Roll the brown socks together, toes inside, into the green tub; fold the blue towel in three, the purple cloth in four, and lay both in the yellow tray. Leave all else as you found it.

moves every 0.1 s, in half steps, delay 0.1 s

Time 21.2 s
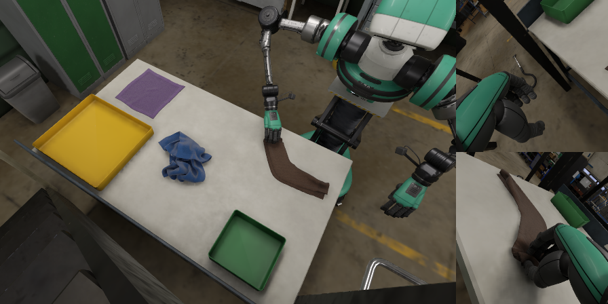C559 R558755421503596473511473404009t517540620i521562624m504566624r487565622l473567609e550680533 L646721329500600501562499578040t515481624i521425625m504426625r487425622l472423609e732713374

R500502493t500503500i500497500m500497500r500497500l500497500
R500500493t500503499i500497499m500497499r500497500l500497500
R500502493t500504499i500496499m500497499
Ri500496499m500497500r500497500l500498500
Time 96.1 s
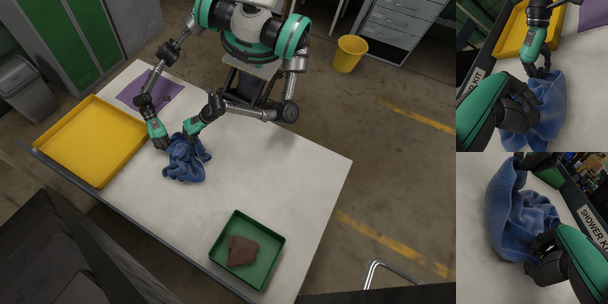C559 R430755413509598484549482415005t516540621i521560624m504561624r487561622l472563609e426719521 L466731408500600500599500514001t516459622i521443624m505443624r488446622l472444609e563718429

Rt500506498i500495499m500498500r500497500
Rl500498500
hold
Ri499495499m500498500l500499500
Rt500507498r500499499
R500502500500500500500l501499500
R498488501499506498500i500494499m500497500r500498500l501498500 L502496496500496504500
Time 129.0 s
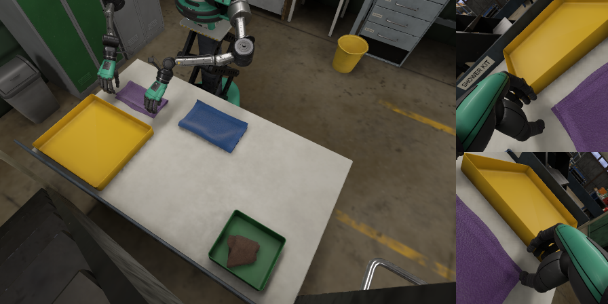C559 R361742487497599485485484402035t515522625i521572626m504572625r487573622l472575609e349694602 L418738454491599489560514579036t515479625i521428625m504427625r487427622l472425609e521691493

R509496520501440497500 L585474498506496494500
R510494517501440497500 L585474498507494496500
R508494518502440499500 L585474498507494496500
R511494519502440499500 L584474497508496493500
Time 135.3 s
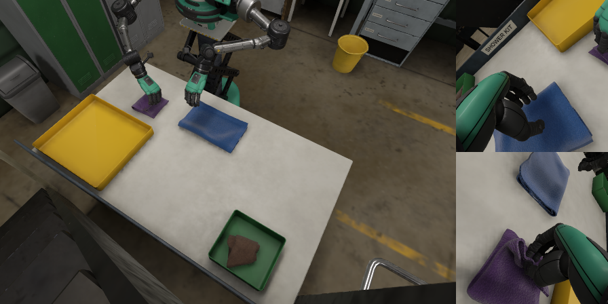C559 R411747472479598494583514447005t517539622i521558624m504560624r487556622l472558609e373691566 L465724453501600500553500585036t515479625i521428625m504427625r487427622l472425609e556679506

R517516490t499501500i499501500m500503501r500505500l500505501
Rt499487502i500512501m500511501r500515500l499513501
R498502501499500498500t499478502i500519501m500516501r500519500l500518500
R498500504498500497500t499476501i500518500m500515500r500514500
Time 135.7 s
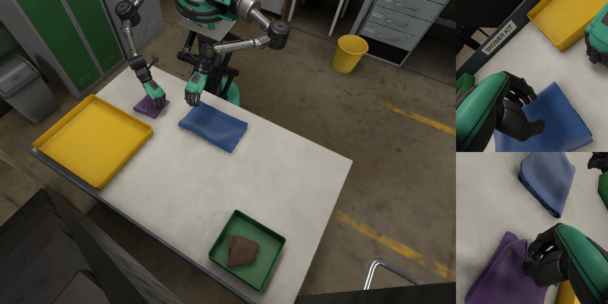C559 R414750470477597495583517447016t516534623i521564625m504566625r487565622l471566610e378692562 L465724453501600500553500585036t515479625i521428625m504427625r487427622l472425609e556679506

R498500504498500497500t499483500i500511500r500511500l501511499
R497498502497500495500t500493500i500504500
R500496500494500490500t500499500
R503494498490500483500
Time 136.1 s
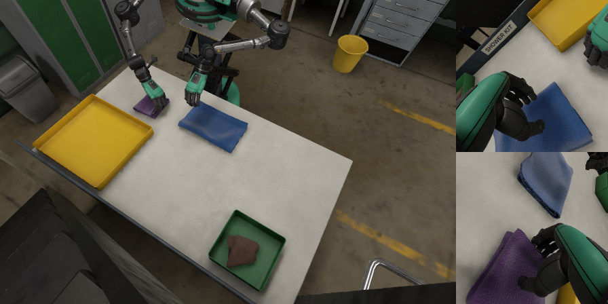C559 R414750470480598493584513447050t515514624i521579625m504578625r487579622l472580609e377692563 L465724453501600500553500585036t515479625i521428625m504427625r487427622l472425609e556679506

R509494495486500476500
R512490493484500472500
R514476492487502470500
R512464493493508472500
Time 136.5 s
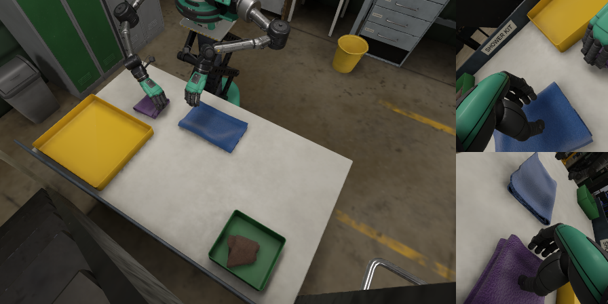C559 R416748468497598483584494446049t515515624i521579625m504579625r487579622l472580609e374697567 L465724453501600500553500585036t515479625i521428625m504427625r487427622l472425609e556679506

R507460500498520478500
R501466509500534484500e465492528
R494478517499546491500
R491488524499554494500
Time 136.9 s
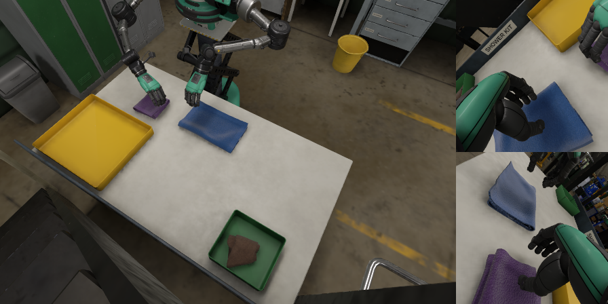C559 R418740469508598480572481433049t515515624i521579625m504579625r487579622l472580609e369698571 L465724453501600500553500585036t515479625i521428625m504427625r487427622l472425609e556679506

R492494526497558495500
R494494525497558495500
R495494524497558495500
R493494523497560495500
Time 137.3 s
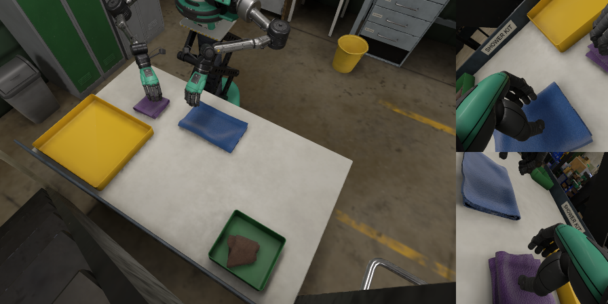C559 R416739474502597477539478411049t515515624i521579625m504579625r487579622l472580609e362697579 L465724453501600500553500585036t515479625i521428625m504427625r487427622l472425609e556679506

R490494522497560495500
R490494522497560495500
R492494521496560498500
R492492521496560498500e522522487
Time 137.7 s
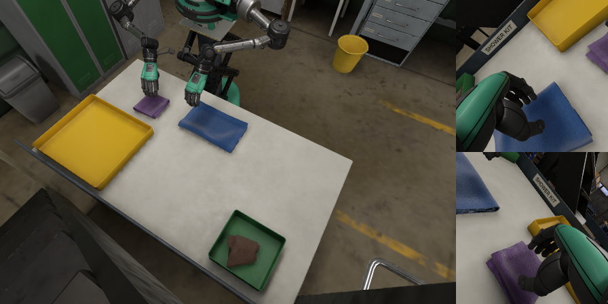C559 R414738479496597474499474403049t515515624i521579625m504579625r487579622l472580609e363703582 L465724453501600500553500585036t515479625i521428625m504427625r487427622l472425609e556679506

R493492520498556497500e525516483
R493496520498552497500e527514479
R495498515499542498500
R495500512500528500500
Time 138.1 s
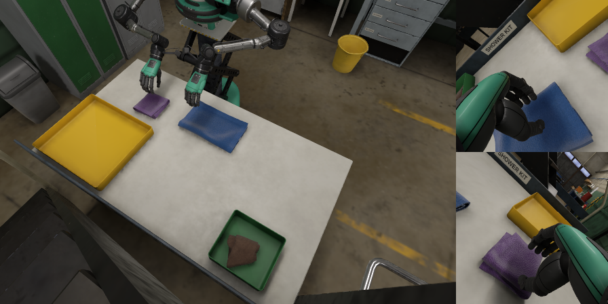C559 R412737483489596475462472412049t515515624i521579625m504579625r487579622l472580609e367707580 L465724453501600500553500585036t515479625i521428625m504427625r487427622l472425609e556679506

R497498506502514499500
hold
R500500500
hold
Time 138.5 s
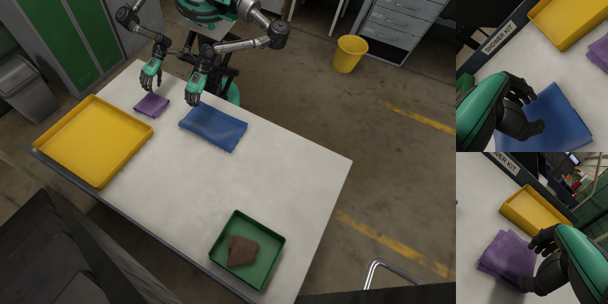C559 R412736484488596476454473415049t515515624i521579625m504579625r487579622l472580609e369708578 L465724453501600500553500585036t515479625i521428625m504427625r487427622l472425609e556679506

R502506499
R506530499501504502500
R511556496501506502500
R515564494501506502500
R515554494498506501500
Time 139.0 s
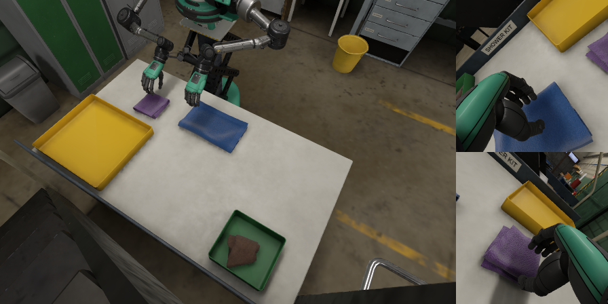C559 R413742483487596477452473416049t515515624i521579625m504579625r487579622l472580609e372711578 L465724453501600500553500585036t515479625i521428625m504427625r487427622l472425609e556679506

R511536498
R505524501
R500514500500500500500
R497510499
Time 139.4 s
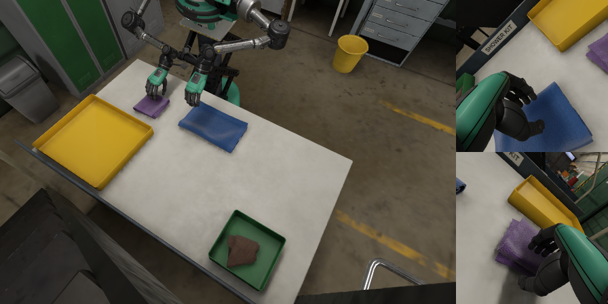C559 R415751482486596477450473418049t515515624i521579625m504579625r487579622l472580609e375714577 L465724453501600500553500585036t515479625i521428625m504427625r487427622l472425609e556679506

R497506499
R497506499
R499506498
R499506498t500503500i500497500m500498500r500497500l500497500
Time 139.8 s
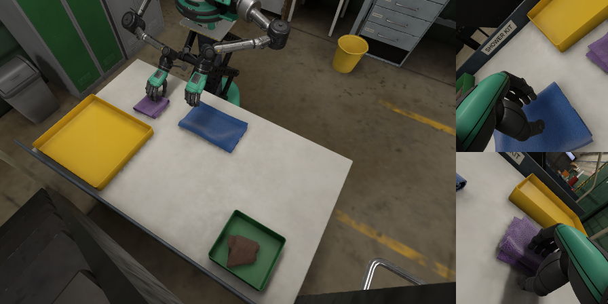C559 R414753482486596477450473418049t515515624i521579625m504578625r487579622l472580609e375715578 L465724453501600500553500585036t515479625i521428625m504427625r487427622l472425609e556679506

R499506498497500502500t500504500i500498500m501500500r500494500l500495500
R498506497495500503500t501508500i500496500m501498500
R497504495493500504500t501513499i500494499m500497500r500496499l500497500
R494504494492500507500i500494499r500497499l500498500
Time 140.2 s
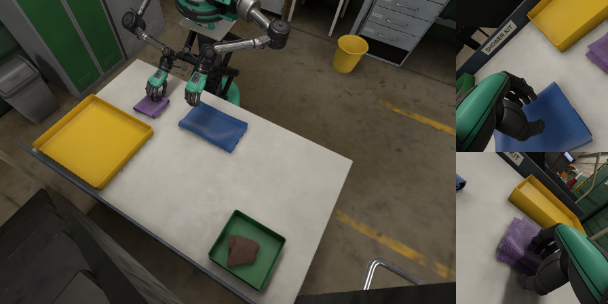C559 R414753482485596475451471418043t515519624i521577625m504578625r487575622l472576609e376715578 L465724453501600500553500585036t515479625i521428625m504427625r487427622l472425609e556679506

R495504496489500509500t501513498i500492499m500495500r500496500l500496500
R497502495488500507500t501510497i500493499m500495499r500496500l500495500
R497502495486500508500t500509498i500493499m500494499r500496500l500495500
R497502495486500508500t500506498i500494499m500495499r500496500l500496500
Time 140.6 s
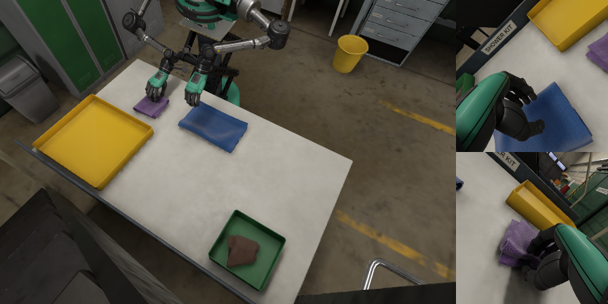C559 R413753480480593469452463420023t516532622i521569624m504572625r487570622l472572609e376716578 L465724453501600500553500585036t515479625i521428625m504427625r487427622l472425609e556679506

R497504495490500506500t500504500m500496500r500496500l500497500
R497500495493500504500t500503500i500496500m500497500l500497500
R496500493t500503500i500496500m500497500r500497500l500497500
R496500493t500504499i500495499m500497500r500497500l500497500
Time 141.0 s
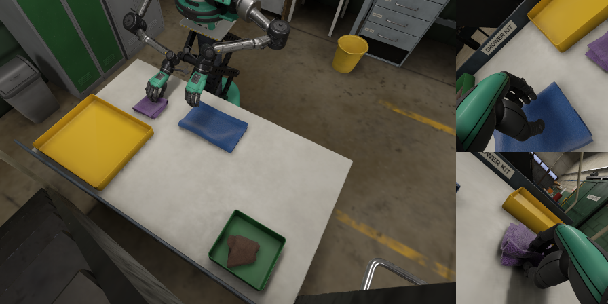C559 R413754479476589462454455424013t516538621i521564624m504567624r487566621l472568609e376717579 L465724453501600500553500585036t515479625i521428625m504427625r487427622l472425609e556679506

R496498493t500505499m500496500r500497500l500497500
R496498493i500495499r500497500l500497500
R497500495m500497499
R498502497t500505498i499495499m500497499r500498500l500498500
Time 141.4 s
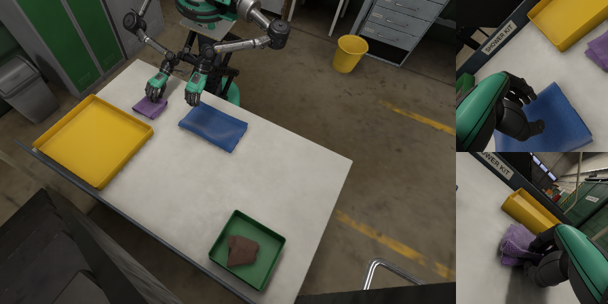C559 R412753477476589462454455424009t516539621i521563624m504564625r487563622l472564609e376716578 L465724453501600500553500585036t515479625i521428625m504427625r487427622l472425609e556679506

Rt500506498i499494498m500497499r500498500
Ri499494499
R499504498
Rl500499500
R498504501t501507498m500497499r500498500
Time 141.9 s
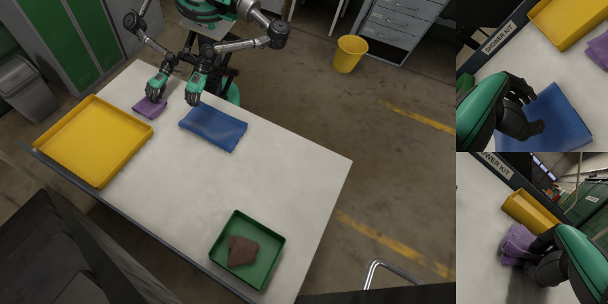C559 R412754477476589461454454424008t516539622i520562625m504563624r487561622l472562609e376716578 L465724453501600500553500585036t515479625i521428625m504427625r487427622l472425609e556679506

R498504501i500494498
Rm500497500l500499500
R499506498
hold
Rt501508498m500497499r500498499
hold
Ri500493498l501499500
Rm501496499
hold
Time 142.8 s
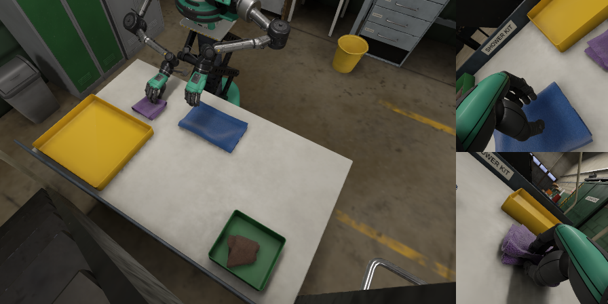C559 R412754477476589461454454424007t516539622i521562625m504562625r487559622l473560609e377717578 L465724453501600500553500585036t515479625i521428625m504427625r487427622l472425609e556679506

hold
R499490498r500498500
R496478498502500499500t500508497
R494456494501500497500i500492498l500499500
R490438492501500497500
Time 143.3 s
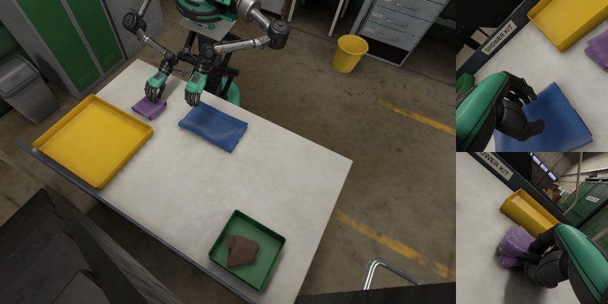C559 R411751476476589462454455423007t516539622i521561625m504562625r487558622l473560609e376716578 L465724453501600500553500585036t515479625i521428625m504427625r487427622l472425609e556679506

R477430497501500497500e477472497
R457436507t500509497m500496499e466470509
R432448515500502500500e452474529
R411460522e445478544
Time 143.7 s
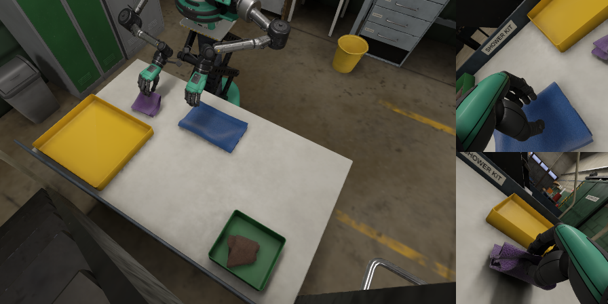C559 R405738477477590462453456423007t516539622i521561625m504561625r487558622l473559609e372711578 L465724453500600500553500585036t515479625i521428625m504427625r487427622l472425609e556679506

R400468527498504501500r500498500e442478555
R395468530t500510497i500492498l500499500e445476560
R396468532498504501500e449474563
R396468532498504501500e453472563
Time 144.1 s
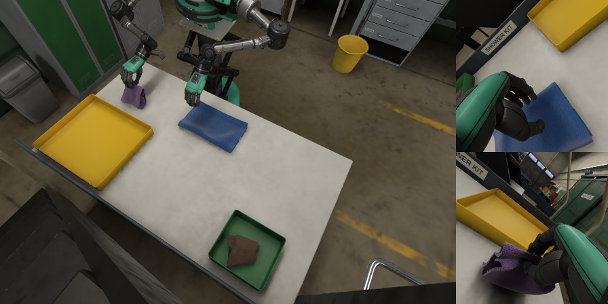C559 R384731482476589462452455425007t516539623i521561625m504561625r487557622l473558609e360707589 L465724453501600500553500585036t515479625i521428625m504427625r487427622l472425609e556679506

R396470529497504502500m500496498e458470562
R395472530t500511496i499491497m500495498l500499500
R395470530498504501500
R395470530498504501500
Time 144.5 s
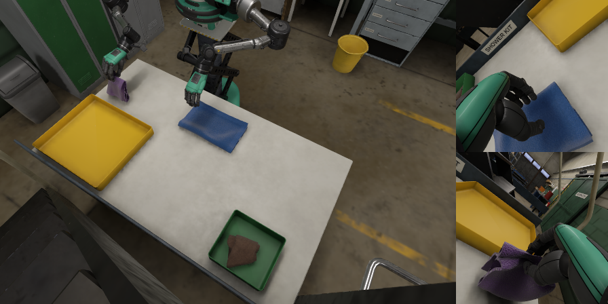C559 R363725488474588461451453427007t516539623i521561625m504561625r487556622l473557609e352701602 L465724453501600500553500585036t515479625i521428625m504427625r487427622l472425609e556679506

R396470529
R396470529497504502500e480466553
R401470529
R407472527
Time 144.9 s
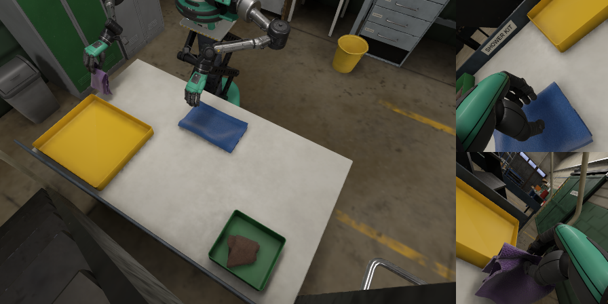C559 R342719494472587460449451429006t516539623i521561625m504561625r487556622l473557609e347695614 L465724453501600500553500585036t515479625i521428625m504427625r487427622l472425609e556679506

R429478521498502501500
R453486514
R478492506
hold
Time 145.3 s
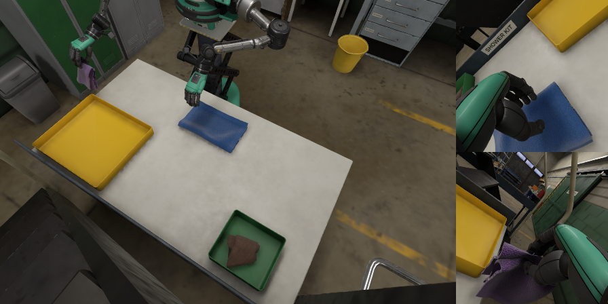C559 R328715498471587460449451430006t516539623i521561625m504561625r487556622l473557609e345691620 L465724453501600500553500585036t515479625i521428625m504427625r487427622l472425609e556679506

hold
hold
hold
hold
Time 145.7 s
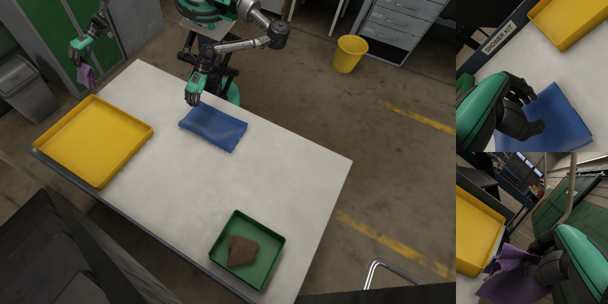C559 R328715498471587460449450430006t516539623i521561625m504561625r487556622l473557609e345690621 L465724453501600500553500585036t515479625i521428625m504427625r487427622l472425609e556679506

hold
B502501502
B508504506
B515509513
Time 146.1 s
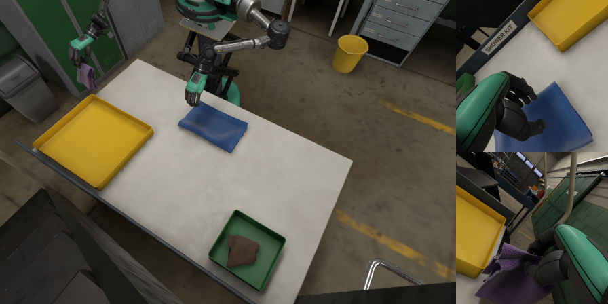C559 R328715498471587459449450430006t516539623i521561625m504561625r487556622l473557609e345690620 L465723453501600500553500585036t515479625i521428625m504427625r487427622l472425609e556679506

B523514519
B529518525
B535521529
B537523532
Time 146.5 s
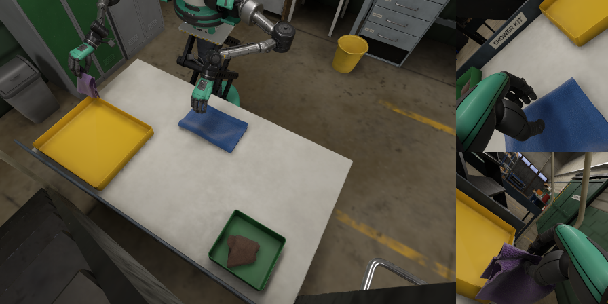C559 R335715478474587458453450427006t516539623i521561625m504561625r487556622l473557609e345690604 L474724441501600500548500588036t515479625i521428625m504427625r487427622l472425609e561679500

B538523533
B537523532
B535521530
B532519527
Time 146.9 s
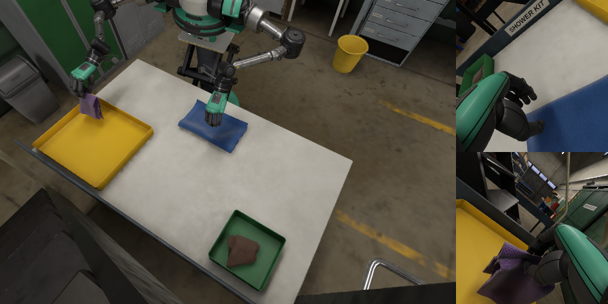C559 R347715447478587456460451423006t516539623i521561625m504561625r487556622l473557609e345690575 L489724424501600500540500592036t515479625i521428625m504427625r487427622l472425609e570679491

B527516523
B520512517
B512507510
hold
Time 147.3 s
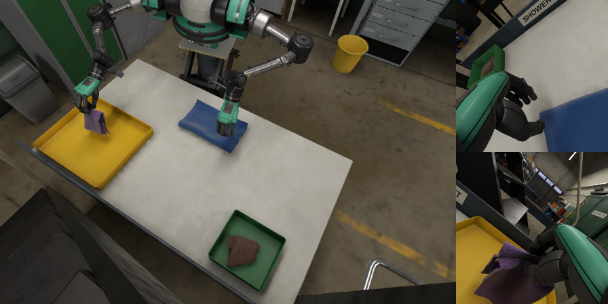C559 R357715428480587455465451420006t517539623i521561625m504561625r487556622l473557609e347690553 L500724413500600500534499594036t515479625i521428625m504427625r487427622l472425609e577679485

hold
hold
hold
hold
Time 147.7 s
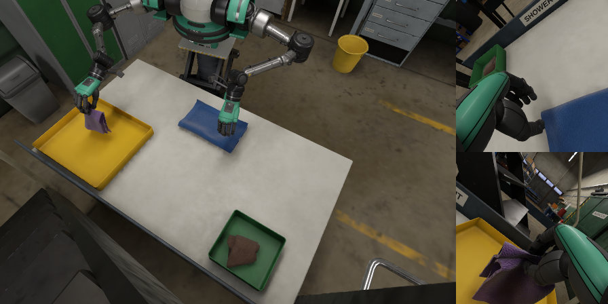C559 R357715428481587454465450421006t517539623i521561625m504561625r487556622l473557609e348690551 L500723413501600500534500594036t515479625i521428625m504427625r487427622l472425609e578679484

hold
hold
hold
hold
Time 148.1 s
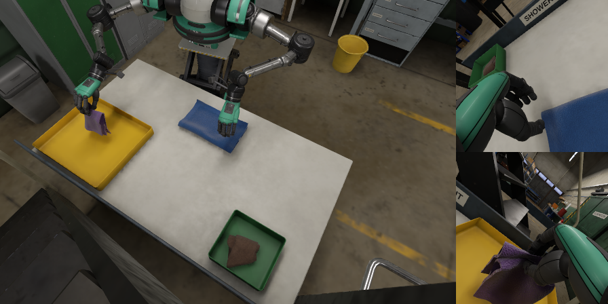C559 R357715428481587454465450420006t517539623i521561625m504561625r487556622l473557609e348690551 L500724413501600500534500594036t515479625i521428625m504427625r487427622l472425609e578679484

hold
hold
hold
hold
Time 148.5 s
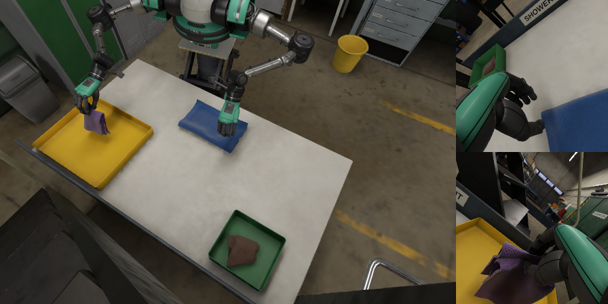C559 R357715428481587454465450420006t517539623i521561625m504561625r487556622l473557609e348690551 L500724413501600500534500594036t515479625i521428625m504427625r487427622l472425609e578679484

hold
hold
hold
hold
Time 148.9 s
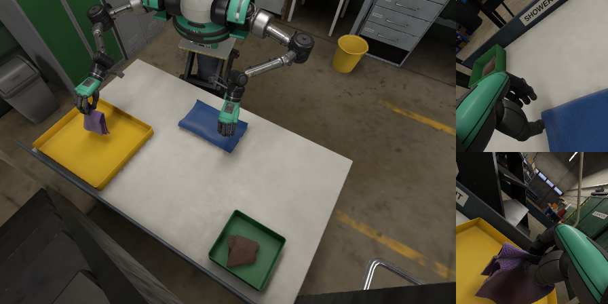C559 R357715428481587454465450420006t517539623i521561625m504561625r487556622l473557609e348690551 L500724413501600500534500594036t515479625i521428625m504427625r487427622l472425609e578679484

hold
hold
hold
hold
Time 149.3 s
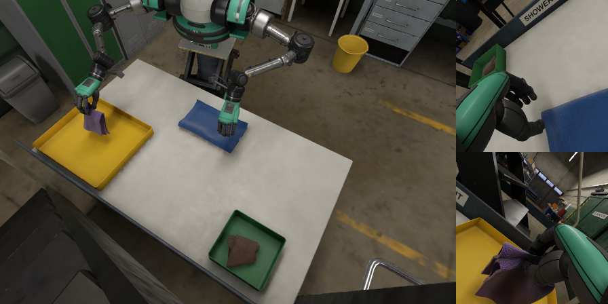C559 R357715428481587454465450420006t517539623i521561625m504561625r487556622l473557609e348690551 L500724413501600500534500594036t515479625i521428625m504427625r487427622l472425609e578679484

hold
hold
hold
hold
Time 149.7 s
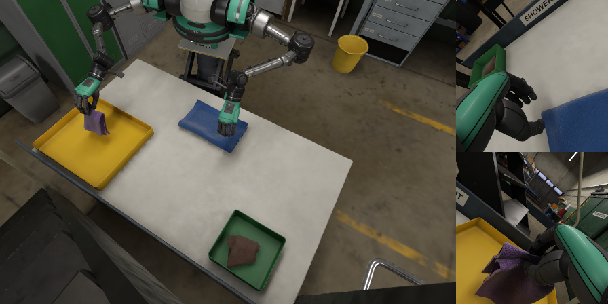C559 R357715428481587454465450420006t517539623i521561625m504561625r487556622l473557609e348690551 L500724413501600500534500594036t515479625i521428625m504427625r487427622l472425609e578679484

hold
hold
R489502490
R474504476498502501500
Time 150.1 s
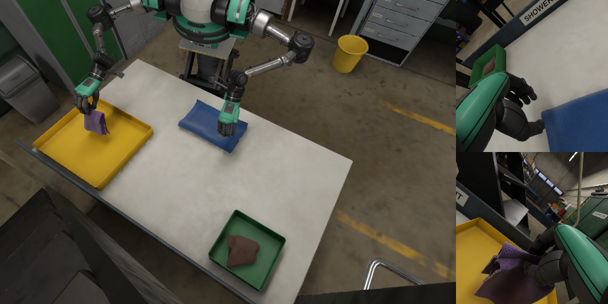C559 R357715428481587454465450420006t517539623i521561625m504561625r487556622l473557609e348690551 L500724413501600500534500594036t515479625i521428625m504427625r487427622l472425609e578679484

R455508455497506502500
R438512439495508503500
R425514428493508504500
R421516426493508504500
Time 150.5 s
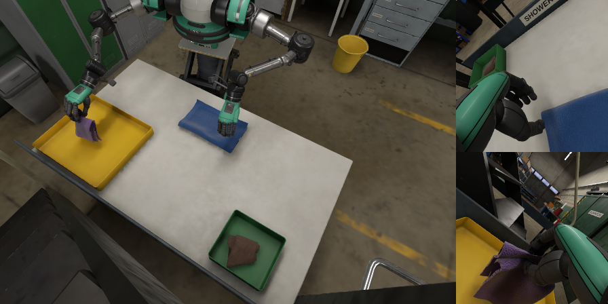C559 R346717417478586453463448423006t517539623i521561625m504561625r487556622l473557609e350692545 L500724413501600500534500594036t515479625i521428625m504427625r487427622l472425609e578679484

R426522430493508504500e532506432
R436530438495508503500
R456544457
R476560475
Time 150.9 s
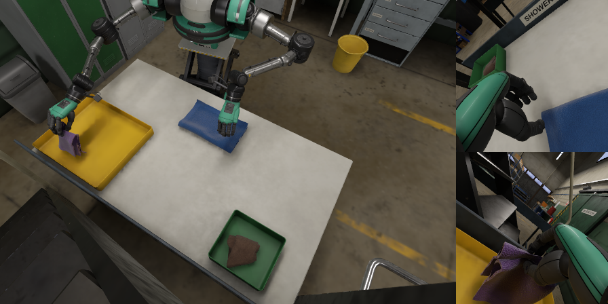C559 R332722404474584452460445427006t516539623i521561625m504561625r487556622l473557609e356694532 L500724413501600500534500594036t515479625i521428625m504427625r487427622l472425609e578679484

R494568497500502500500
R505566513503502498500
R514560524510500497500
R515554529515500494500
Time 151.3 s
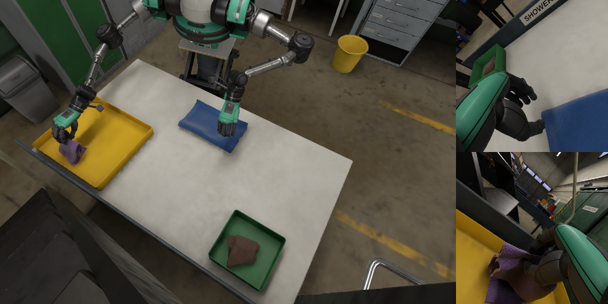C559 R331736403474585454458447426006t516539623i521561625m504561625r487556622l473557609e360699528 L500724413501600500534500594036t515479625i521428625m504427625r487427622l472425609e578679484

R516550530517500490500
R517548529521500488500
R514540524519500489500r501499500e494492501
R512526516514500492500i500492497
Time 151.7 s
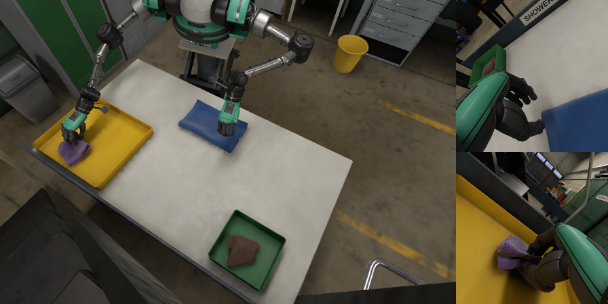C559 R334746410481592465455460420006t516539623i521560625m504560625r487556622l473557609e359700531 L500724413501600500534500594036t515479625i521428625m504427625r487427622l472425609e578679484

R506514510509500495500t500503499i500498499m500501500r500504500l499505501
Rt499490501i500508500m500510500r500512500l500510501
Rt499480501i500515500m500515500r500516500l500518500
Rt499479501i500516500m500514500l500513500
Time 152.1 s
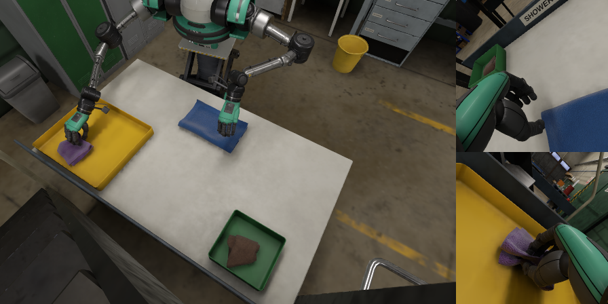C559 R336749412483594469454465418015t516534624i521564625m504566625r487563622l472564610e359699531 L500724413501600500534500594036t515479625i521428625m504427625r487427622l472425609e578679484

Ri500510500r500511499l501510499
Rt500494500m500503500l500506499
R502496503503502498500t500499500
R506494510508502498500
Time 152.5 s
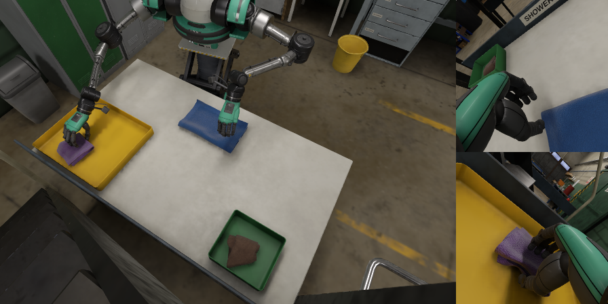C559 R336749412484594470454466418045t515517624i521577625m504577625r488576621l473577609e359699531 L500724413501600500534500594036t515479625i521428625m504427625r487427622l472425609e578679484

R513484518511500496500l500501500
R518474527515498491500 Lt500502500i500497500m500497500r500497500l500497500
R524452532515490491500 Lt500508500i500492500m500492500r500491500l500492500
R529432537510478494500 L498500504500502500500t500510500i500489500m500490500r500489500l500490500
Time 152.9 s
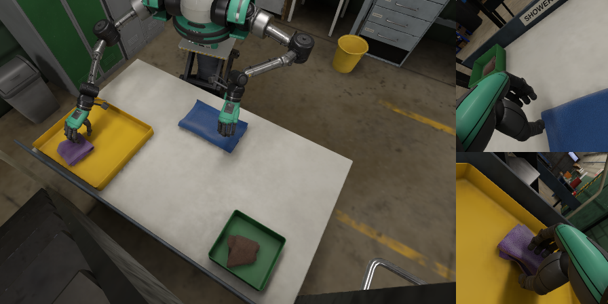C559 R339746416488597478453475415045t515517624i521577625m504577625r487577621l473579609e357697532 L500724413501600500534500594039t515480625i521426625m504426625r487426622l472424609e578679484

R539428542505468497500 L494502513498508501500m500492500r500492500l500492500
R550440549503460498500t500497500i500503500m500503500r500503500l500503500 L488504526499518503500
R565462559503456501500t500493500i500507500m500507500r500507500l500506500e469474562 L478506541498528504500t500502500
R577482568503454501500l500506500e474478566 L471508550496536505500
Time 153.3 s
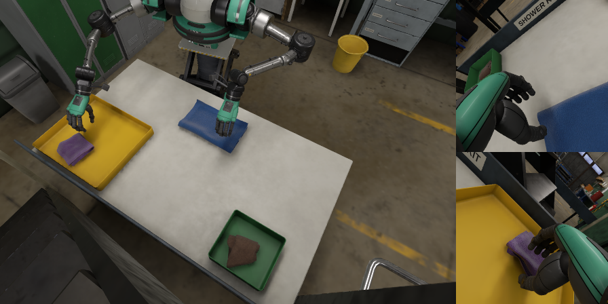C559 R348733425494598480474479406047t515516624i521578625m504578625r487578621l473580609e351691542 L498724416500600500542501591057t515489625i521417625m504417625r487416622l472414609e579679485

R585498573502454499500l500504500e479482566 L466512560497542506500
R586502575503454498500l500502500 L466510560497544506500
R587504576503454498500 L465512563497544506500
R587502576502454499500 L466510560497544506500
